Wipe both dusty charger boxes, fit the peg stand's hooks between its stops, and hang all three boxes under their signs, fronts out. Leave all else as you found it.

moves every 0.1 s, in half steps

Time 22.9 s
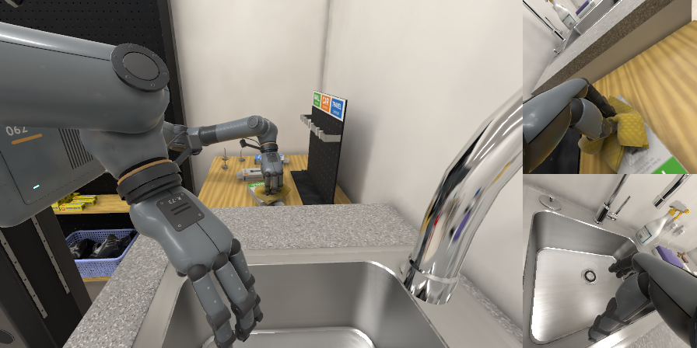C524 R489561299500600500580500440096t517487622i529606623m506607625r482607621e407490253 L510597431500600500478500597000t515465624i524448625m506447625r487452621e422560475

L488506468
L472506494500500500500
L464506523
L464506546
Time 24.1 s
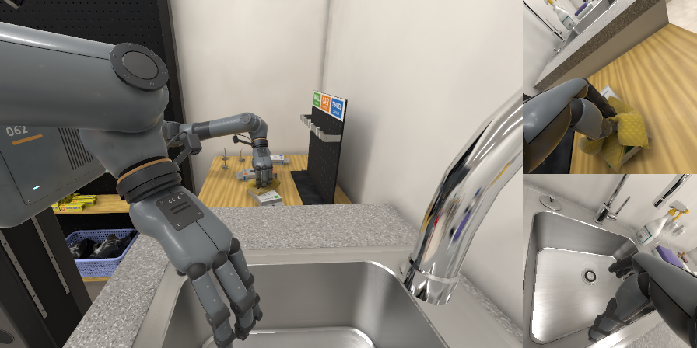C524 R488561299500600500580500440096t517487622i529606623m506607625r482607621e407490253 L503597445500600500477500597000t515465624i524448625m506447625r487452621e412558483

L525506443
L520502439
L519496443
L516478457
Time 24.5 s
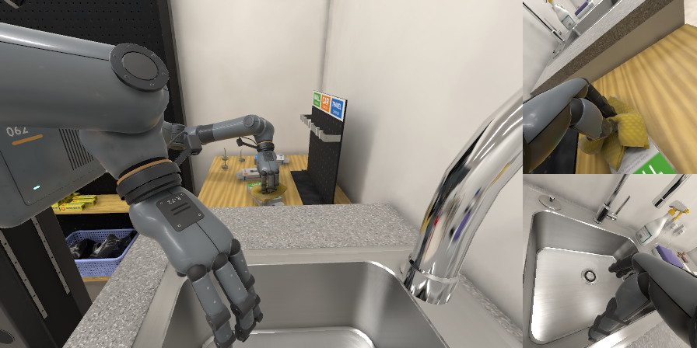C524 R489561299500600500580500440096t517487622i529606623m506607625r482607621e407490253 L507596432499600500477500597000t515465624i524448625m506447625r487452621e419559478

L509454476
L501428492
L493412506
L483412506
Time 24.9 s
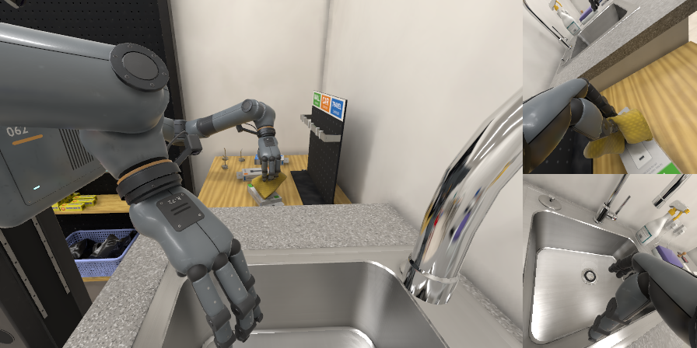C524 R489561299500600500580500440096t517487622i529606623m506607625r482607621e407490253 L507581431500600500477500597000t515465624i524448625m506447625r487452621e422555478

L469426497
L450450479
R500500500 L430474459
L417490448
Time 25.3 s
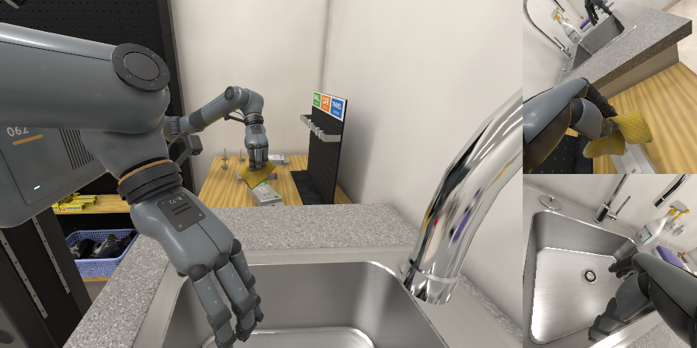C524 R489561299499600500580500440096t517487622i529606623m506607625r482607621e407490253 L495571426500600500477500597000t515465624i524448625m506447625r487452621e417553483

L412498444
L422502452
L441502463
L464500476
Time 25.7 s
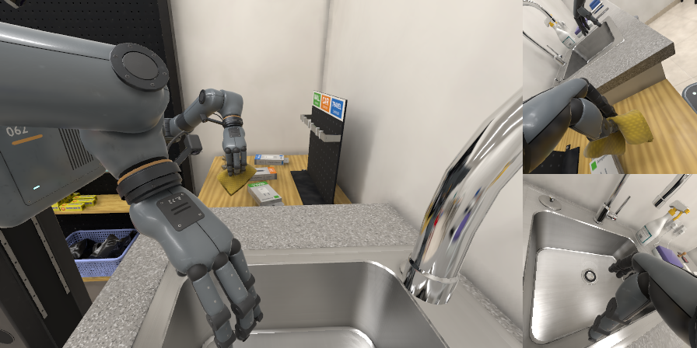C524 R489561299500600500580500440096t517487622i529606623m506607625r482607621e407490253 L480571416501600500477500597000t515465624i524448625m506447625r487452621e408555486

hold
hold
hold
hold
hold
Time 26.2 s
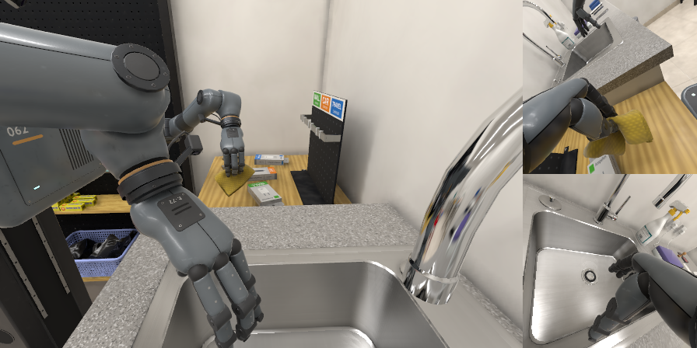C524 R489561299500600500580500440096t517487622i529606623m506607625r482607621e407490253 L479571416500600500477500597000t515465624i524448625m506447625r487452621e407555486

L494500498500512500500
L489500494500522500500
L486500491500534500500
L481502489500544500500
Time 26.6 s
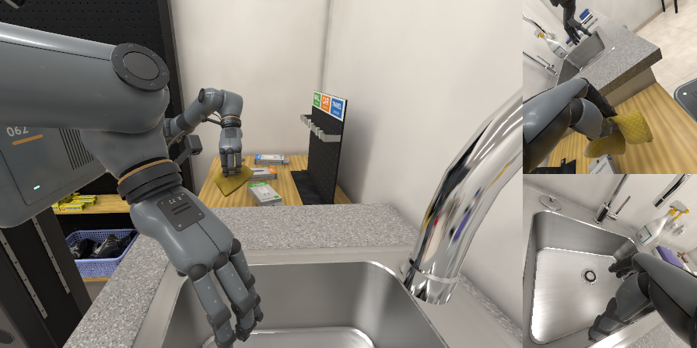C524 R489561299500600500580500440096t517487622i529606623m506607625r482607621e407490253 L477571415500600500492500600000t515465624i524448625m506447625r487452621e410555485

L480502486500550500500
L480504486500550500500
L483518489501544503500
L484538492501534503500
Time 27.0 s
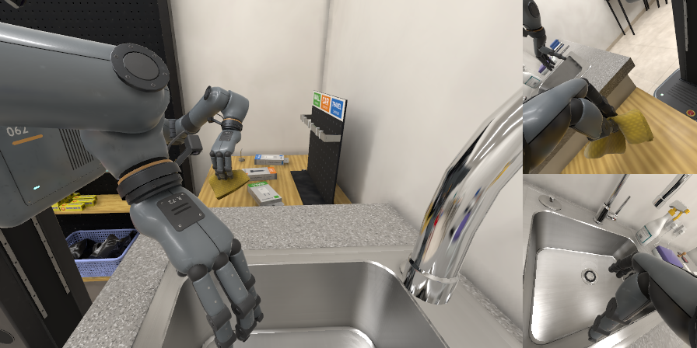C524 R489561299500600500580500440096t517487622i529606623m506607625r482607621e407490253 L473573412500600500528500596000t516465624i524448625m506447625r487452621e415556482

L491560495500520500500
L494576498500510500500
L498580499
L499578502
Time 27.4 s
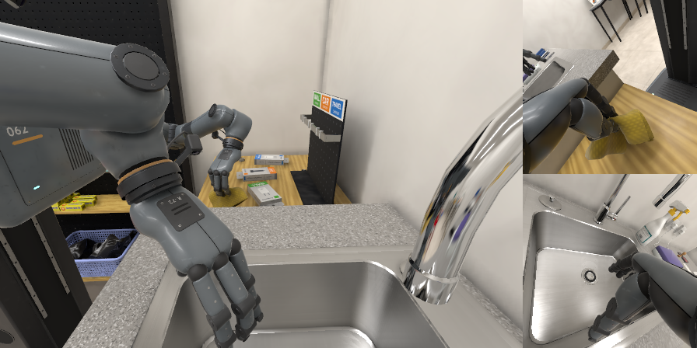C524 R489561299500600500580500440096t517487622i529606623m506607625r482607621e407490253 L472588411499600500537500593000t516465624i524448625m506447625r487452621e413560481

L500568500
L500558500
L500542500
L500528500
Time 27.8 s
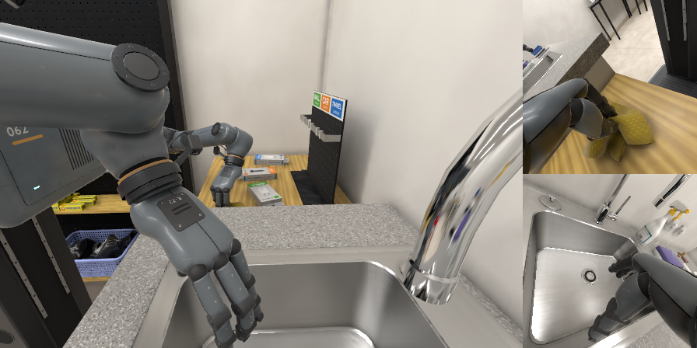C524 R489561299500600500580500440096t517487622i529606623m506607625r482607621e407490253 L472601411499600500537500593000t516465624i524448625m506447625r487452621e410564479

L500514500
hold
hold
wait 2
L500498500t504472488i499516493m500507496r500497500
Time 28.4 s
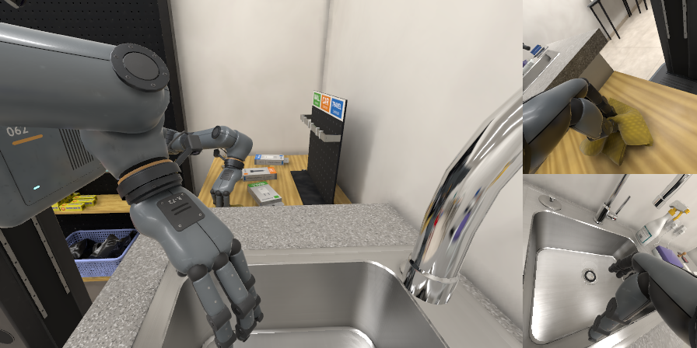C524 R489561299500600500580500440096t517487622i529606623m506607625r482607621e407490253 L472603411500600500537500593000t516465624i524448625m506447625r487452621e410565479

Lt502492496i500496500m500494499r499489501
L500496500t501511500i502483500m500484500r498479501
Lt501517500i502480499m500481500r498477501
L500496500t500519501i502482499m500485500r499486499
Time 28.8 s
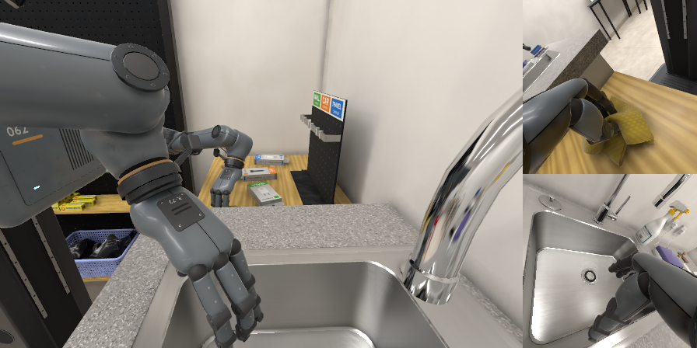C524 R489561299500600500580500440096t517487622i529606623m506607625r482607621e407490253 L472602411499600500537500593021t517472623i525434625m506433625r486432622e410564479

L500490500t500509500i501491499m500493499r499494499
L500480500i500498500
L500464500
L500448500t500499500m500501500
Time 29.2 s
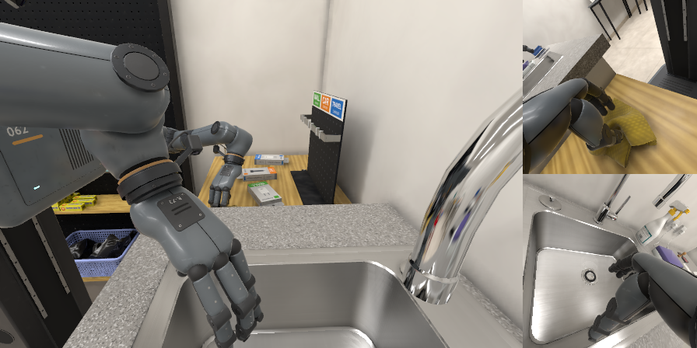C524 R489561299500600500580500440096t517487622i529606623m506607625r482607621e407490253 L472598411500600500537500593038t517481623i526426625m506426624r485427621e411563480

L500436500
L500434500500500500500
L500444500
L500458500
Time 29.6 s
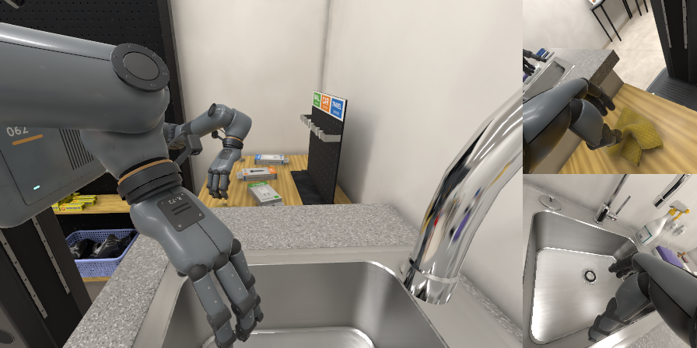C524 R489561299500600500580500440096t517487622i529606623m506607625r482607621e407490253 L472584411500600500537500593037t517480623i526426625m506427624r485427621e414559481

L500476500
hold
hold
L506498519502490501500
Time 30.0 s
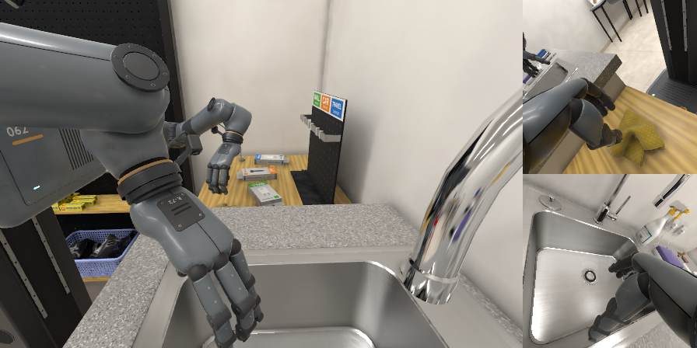C524 R489561299500600500580500440096t517487622i529606623m506607625r482607621e407490253 L472581411500600500537500593037t517480623i526427625m506427624r485427621e415558481

L510496542501478503500
L515494568503466503500
L522492585505458504500
L526490597504452506500
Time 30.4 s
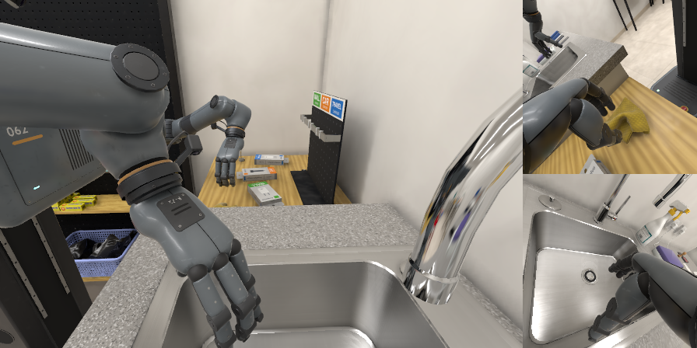C524 R489561299500600500580500440096t517487622i529606623m506607625r482607621e407490253 L475580425497600502514498599036t517480623i526426625m506427624r485426621e408555486

L527490600504448506500
L529490600507448505500
L528490602507448505500
L528490604507448505500
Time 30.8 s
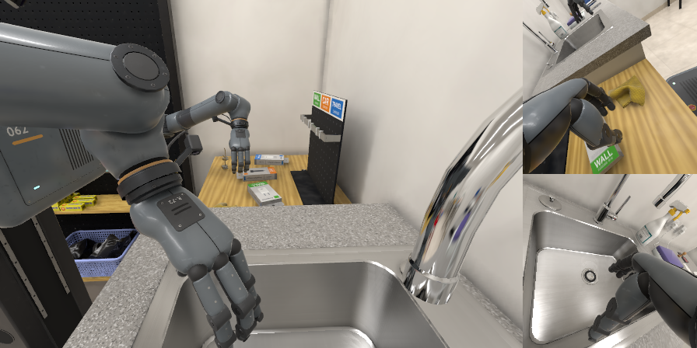C524 R489561299500600500580500440096t517487622i529606623m506607625r482607621e407490253 L481578447492600503475495597036t517480623i526427625m506427624r485426621e399551491

L526492602506448507500
L528490602506448507500
L526492602507448505500
L521494604507446505500
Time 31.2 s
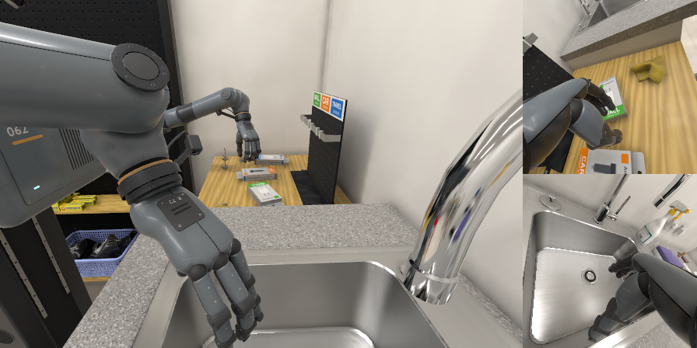C524 R489561299500600500580500440096t517487622i529606623m506607625r482607621e407490253 L487576469486599503440489580036t517480623i526427625m506427624r485426621e395547493

L510498604507446505500
L500502604507448505500
L491508605507446505500e471482509
L485510603506446507500
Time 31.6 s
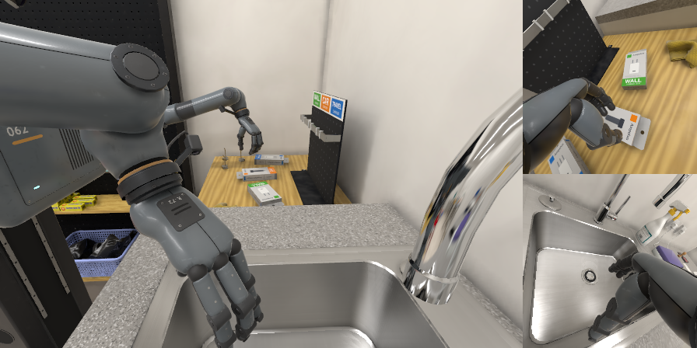C524 R489561299500600500580500440096t517487622i529606623m506607625r482607621e407490253 L487577492481598500414483549036t517480623i526427625m506427624r485426621e390544495

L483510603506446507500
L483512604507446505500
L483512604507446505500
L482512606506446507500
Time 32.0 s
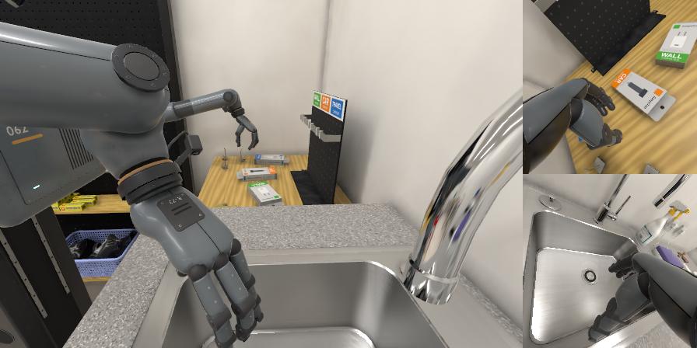C524 R489561299500600500580500440096t517487622i529606623m506607625r482607621e407490253 L483580514477597495403478510036t517480623i526427625m506427624r485426621e387541495

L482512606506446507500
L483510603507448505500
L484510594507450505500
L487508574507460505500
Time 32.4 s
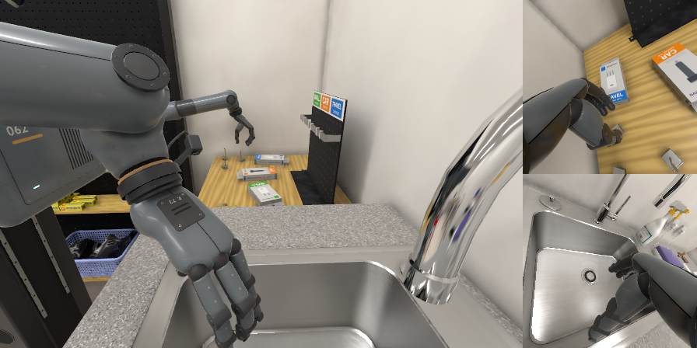C524 R489561299500600500580500440096t517487622i529606623m506607625r482607621e407490253 L479582536476596489408474471036t517480623i526427625m506427624r485426621e389539496

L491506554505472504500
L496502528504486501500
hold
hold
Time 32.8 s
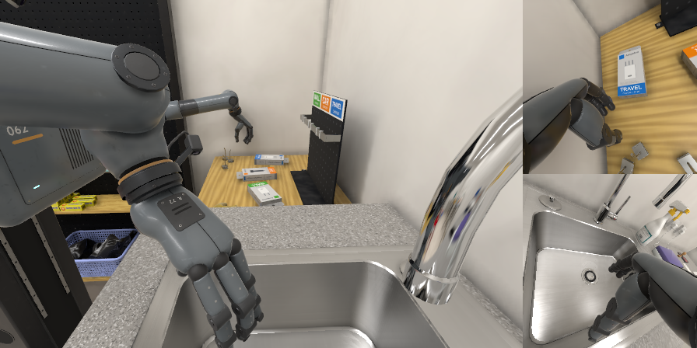C524 R489561299500600500580500440096t517487622i529606623m506607625r482607621e407490253 L478583544476596488413473459036t517480623i526427625m506427624r485426621e391538496

hold
hold
hold
L503496497501502498500
L508486495503506497500e507522494
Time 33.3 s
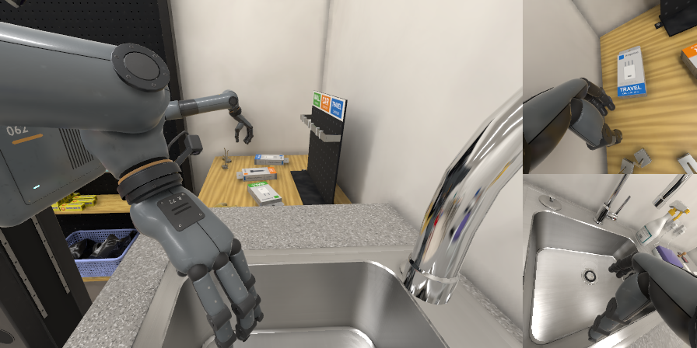C524 R489561299500600500580500440096t517487622i529606623m506607625r482607621e407490253 L478583543476597489413474459036t517480623i526427625m506427624r485426621e390538496

L510476495508510495500e516548487
R500500500 L508468496511510493500e523564479
L497468501511506493500e529568473
L483472505508502495500e537572463
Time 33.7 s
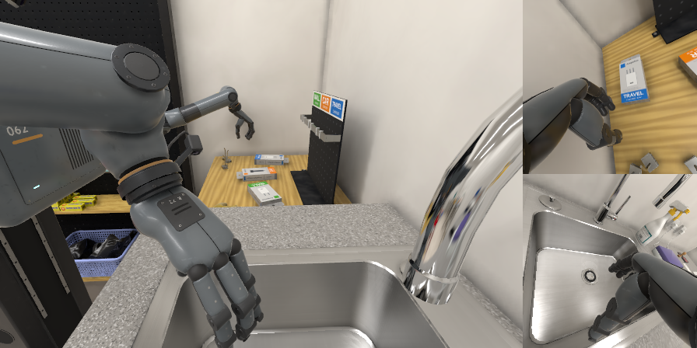C524 R489561299500600500580500440096t517487622i529606623m506607625r482607621e407490253 L480576543481598497409481463036t517480623i526427625m506427624r485426621e395551491

L467482507505496498500e545572455
L452500503502490501500e549572448
L441518497496488505500e549564442
L438530490491486507500e547552443
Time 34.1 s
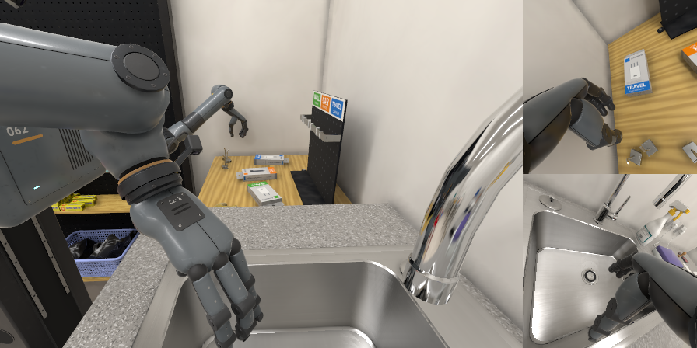C524 R489561299500600500580500440096t517487622i529606623m506607625r482607621e407490253 L471576543482598497411482458036t517480623i526427625m506427624r485426621e404566480

L442536483488488508500e540538449
L454534481488490510500e532526459
L471524485493494508500e522514474
L486512491496498505500e511508487
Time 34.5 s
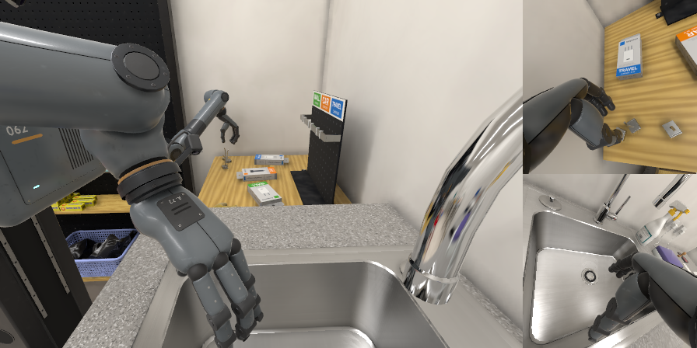C524 R489561299500600500580500440096t517487622i529606623m506607625r482607621e407490253 L461582539478597488415475453036t517480623i526427625m506427624r485426621e411573471

hold
L500500500499500502500
hold
hold
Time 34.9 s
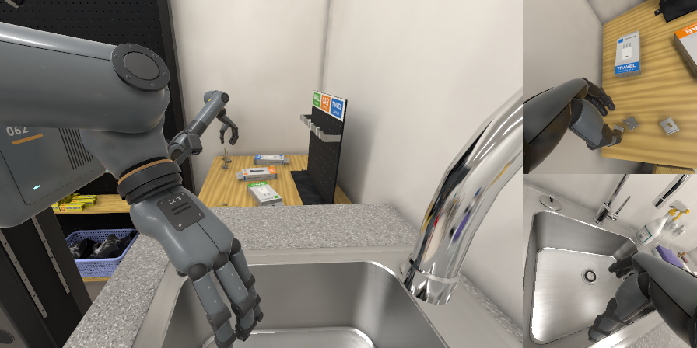C524 R489561299500600500580500440096t517487622i529606623m506607625r482607621e407490253 L460583539477596487416473453036t517480623i526427625m506427624r485426621e411573471

L501508498
L501520496
L502538494
L502554494
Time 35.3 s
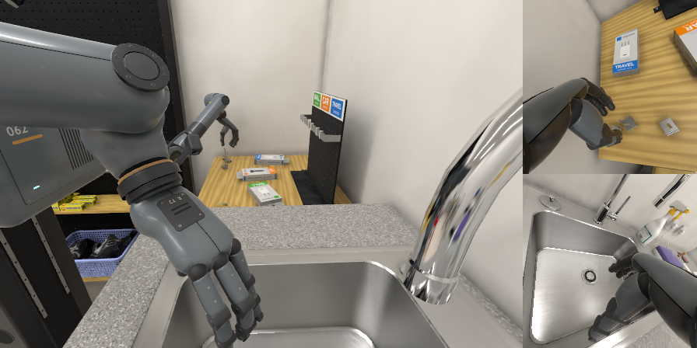C524 R489561299500600500580500440096t517487622i529606623m506607625r482607621e407490253 L460587538477596487416473453036t517480623i526427625m506427624r485426621e411575469

L501564496
L500564500
L500556500
L500546500
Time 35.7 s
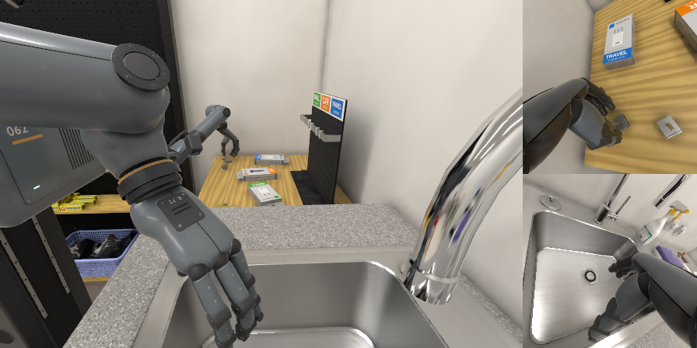C524 R489561299500600500580500440096t517487622i529606623m506607625r482607621e407490253 L461600538477596487416473453036t517480623i526427625m506427624r485426621e408579466

L500532500
L500520500
L498510499
L498506499
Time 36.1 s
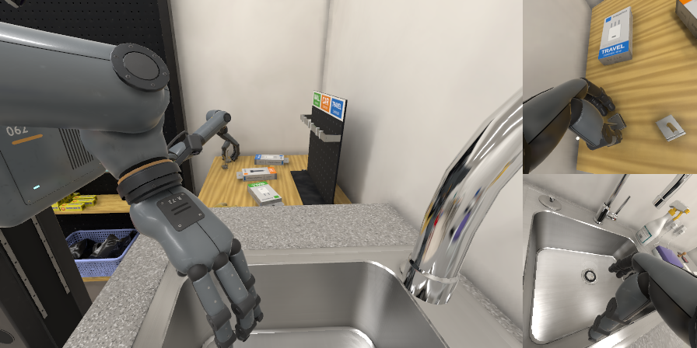C524 R489561299500600500580500440096t517487622i529606623m506607625r482607621e407490253 L461605538477596487416474453036t517480623i526427625m506427624r485426621e407580465

hold
hold
L501502498i500499500
L501500496
L503502497
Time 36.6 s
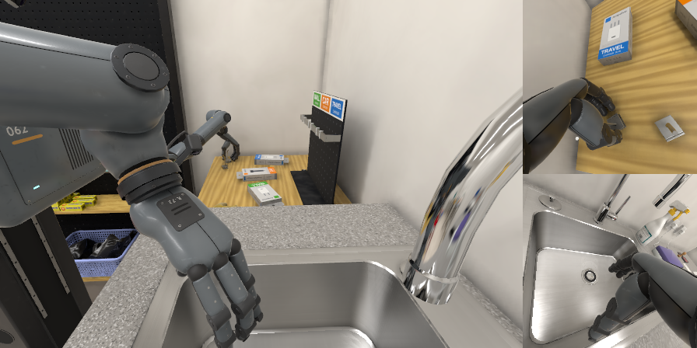C524 R489561299500600500580500440096t517487622i529606623m506607625r482607621e407490253 L461605538477596487416474453036t517480623i526427624m506427624r485426621e407580465

L503504499
L500504500
Li500497501
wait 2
Lt500495500i500504500m500504500r501506500
hold
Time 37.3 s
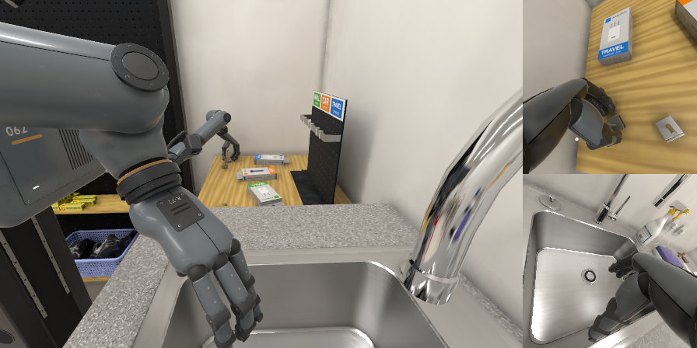C524 R489561299500600500580500440096t517487622i529606623m506607625r482607621e407490253 L461605538477597487416474453034t517479623i526428625m506428624r485428621e407580465

Li500505500m500504500r501506499
L498504499t500496500i500505500m500504500r501506499
Li500504500m500504500r501506500
Lt500496500i500505500m500504500
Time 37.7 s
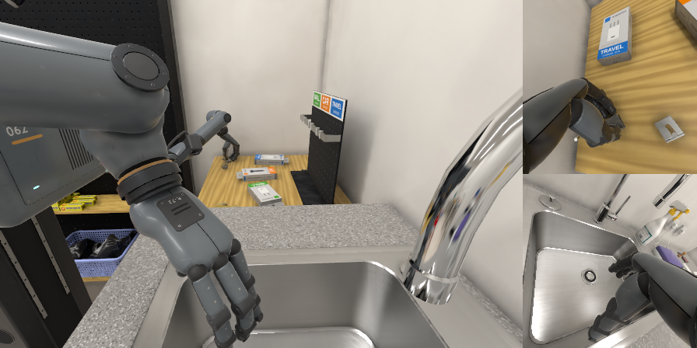C524 R489561299500600500580500440096t517487622i529606623m506607625r482607621e407490253 L461605537477596487416473453024t517474624i525435625m506433624r486436621e407580465

Lt500496500i500505500m500504500r500505500
Lt500495500i500505500m500504500r500505500
Lt500495500i500500499m500504501r500505500
Lt500493500i500499500m500504501r500505500
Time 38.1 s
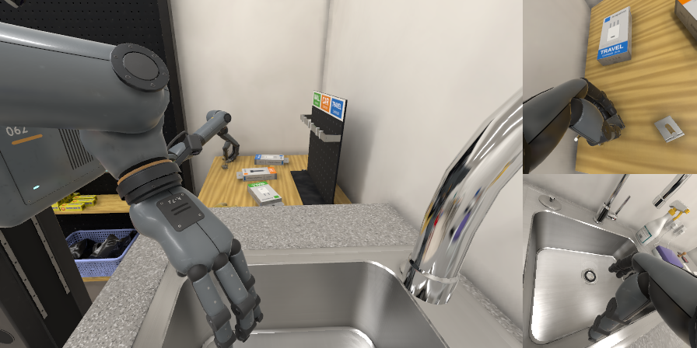C524 R489561299500600500580500440096t517487622i529606623m506607625r482607621e407490253 L461605537477596487416473453019t517473624i525438625m506437625r486442621e407580465

Lt500496499i500503500m500500499r500502500
Lt501492498i500505499m500501498
Lt501489497i499507498m500503498
Lt501488497i499507498
Lt501488497m500504499
hold
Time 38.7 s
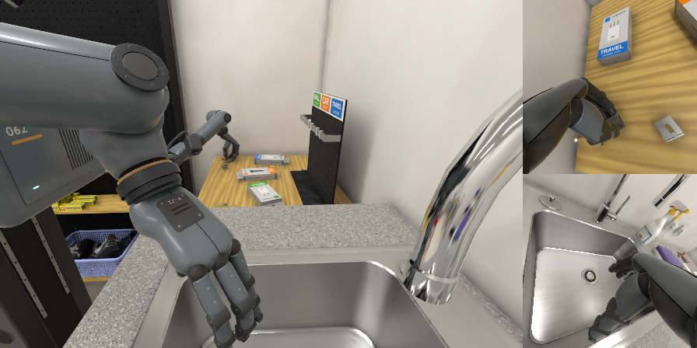C524 R489561299500600500580500440096t517487622i529606623m506607625r482607621e407490253 L461605537477596487416473453016t516471624i525439625m506438624r487444621e407580465

hold
L499502502
L499496502
L500478500
L500456500
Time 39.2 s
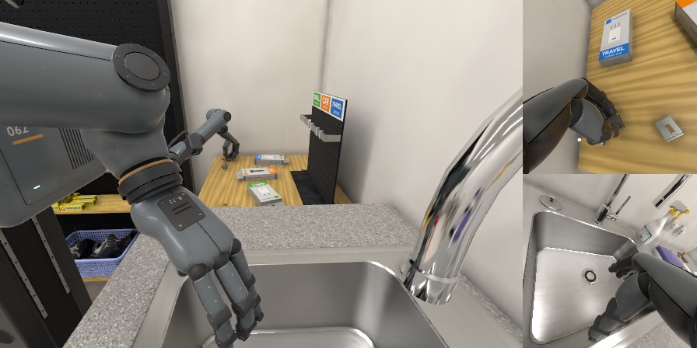C524 R489561299500600500580500440096t517487622i529606623m506607625r482607621e407490253 L461602538477596487416473453016t516471624i525438625m506437625r487444621e407580465

L500444500
L500444500
L500464500
L500488500
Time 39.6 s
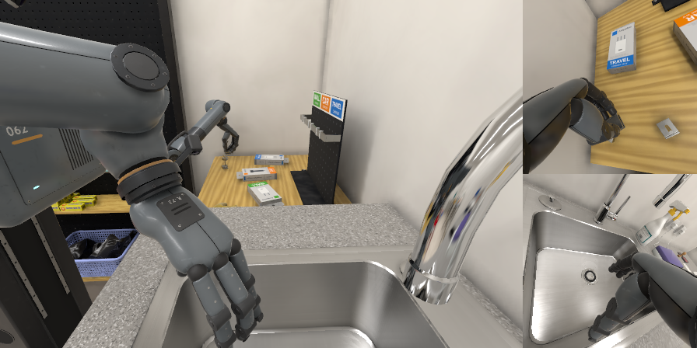C524 R489561299500600500580500440096t517487622i529606623m506607625r482607621e407490253 L461593538477596487416473453016t516471624i525438625m506437625r487444621e409577468

hold
hold
L512488490503502493500
L525472477506506483500
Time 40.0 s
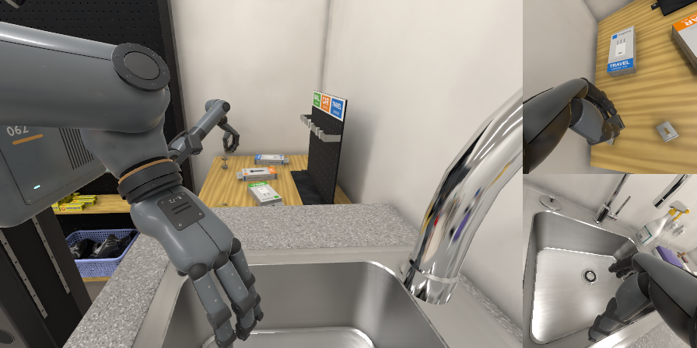C524 R489561299500600500580500440096t517487622i529606623m506607625r482607621e407490253 L463591536480597489414477454016t516471624i525438625m506437625r487444621e409577467

L542458467509508471500
L554448458510508461500
L559442451512508457500
L561440450512510455500
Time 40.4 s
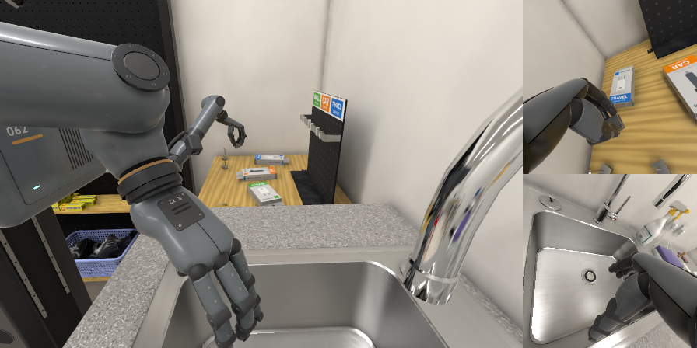C524 R489561299500600500580500440096t517487622i529606623m506607625r482607621e407490253 L476580527508600497409506459016t516471624i525438625m506437625r487444621e412581459

L564440449513510454500
L564442449512510455500
L566442450512510455500
L566440450513510454500
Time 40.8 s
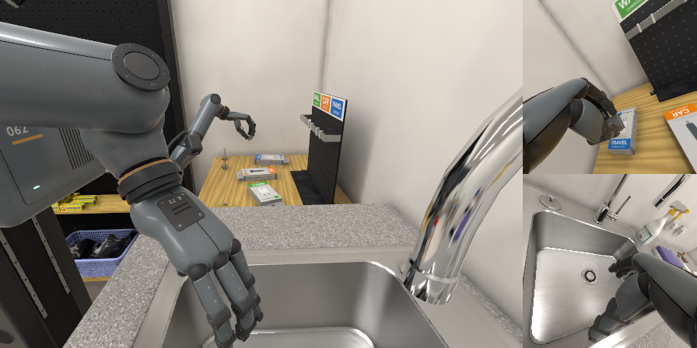C524 R489561299500600500580500440096t517487622i529606623m506607625r482607621e407490253 L491567517541591505414540468016t516471624i525438625m506437625r487444621e416585449

L563442451513510454500e518508445
L563444451513510454500t503489497i499508497e520504446
L565444452513510454500e501508462
L567444450515510454500e476516489
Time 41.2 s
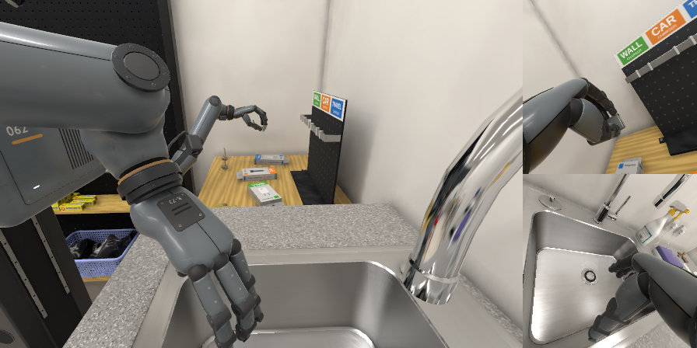C524 R489561299500600500580500440096t517487622i529606623m506607625r482607621e407490253 L507553506570571509432570479016t517471624i525439625m506438625r487444621e419586439

L567444452515510454500e461518513
L567446452513510454500e458514527
L567448452513510454500e471506526
L567450452512510455500
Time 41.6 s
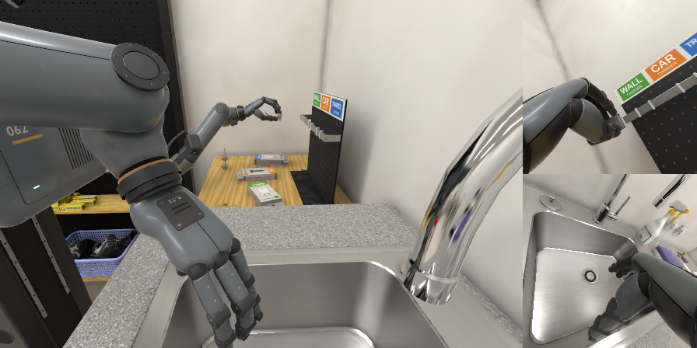C524 R489561299500600500580500440096t517487622i529606623m506607625r482607621e407490253 L522540496590542509458590491016t517471624i525439625m506438624r487444621e412589442

L568454455512510455500
L569460457512510457500
L562478470508508467500e503480548
L553496483506504477500
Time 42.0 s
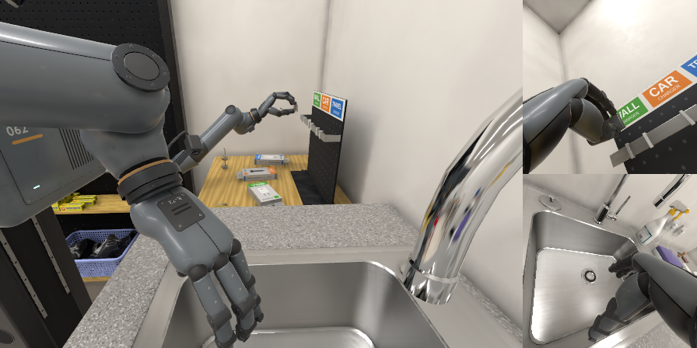C524 R489561299500600500580500440096t517487622i529606623m506607625r482607621e407490253 L536532487599515505485599500016t517471624i525439625m506438624r487444621e413586449

L541510494504502484500
L525514501
L513508500501500498500
L504504500
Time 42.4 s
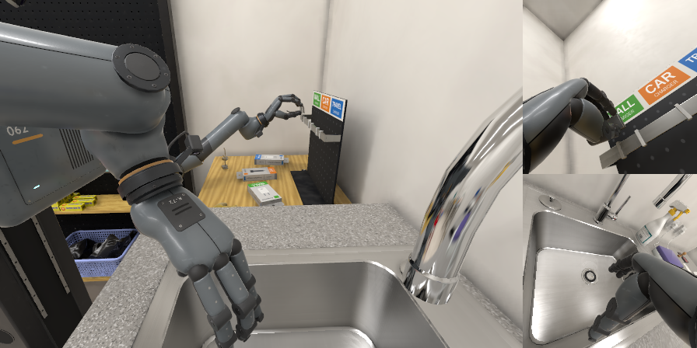C524 R489561299500600500580500440096t517487622i529606623m506607625r482607621e407490253 L541534487599510505490599501016t517471624i525439625m506438624r487444621e417584450

Lt501489497i499507498
hold
hold
hold
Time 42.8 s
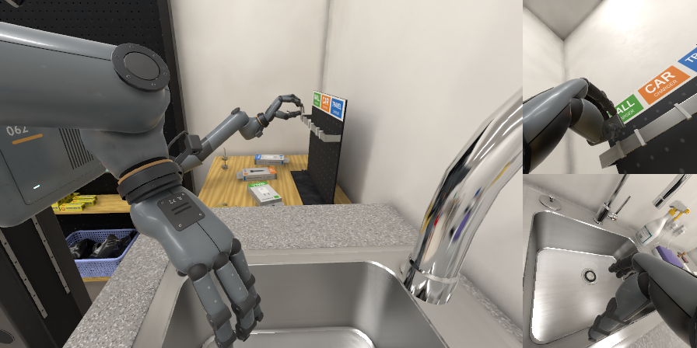C524 R489561299500600500580500440096t517487622i529606623m506607625r482607621e407490253 L541534487599510505490599501016t517471624i525439625m506438624r487444621e417584450

L502506494500502500500
L505514491
L505518491
L506516496
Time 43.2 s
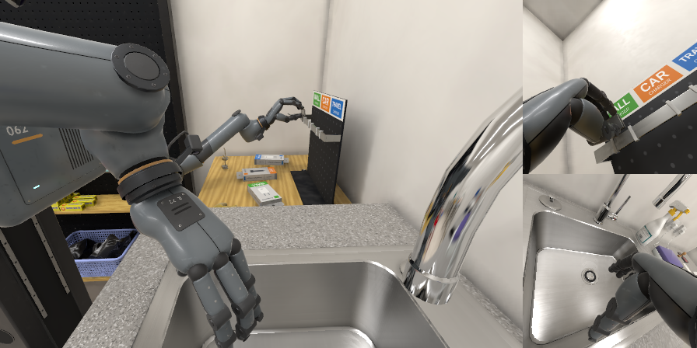C524 R489561299500600500580500440096t517487622i529606623m506607625r482607621e407490253 L542537485599510504490599501016t517471624i525439625m506438624r487444621e417584448

L506512500
L506510500499500502500
L504506500499500508500
L503504499500500511500e480498535
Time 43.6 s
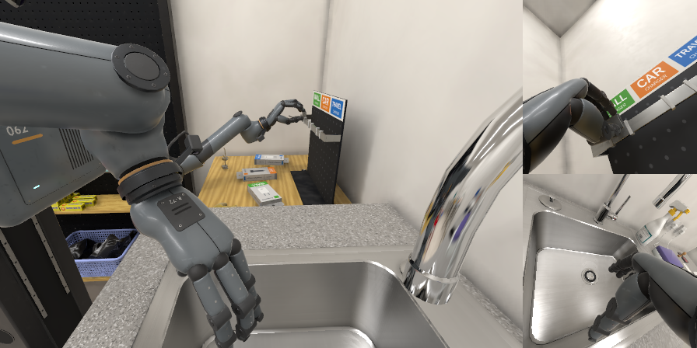C524 R489561299500600500580500440096t517487622i529606623m506607625r482607621e407490253 L544539485599514504486599501016t517471624i525438625m506438625r487444621e417584448

L500502500500500511500
L500500500498500510500
hold
hold
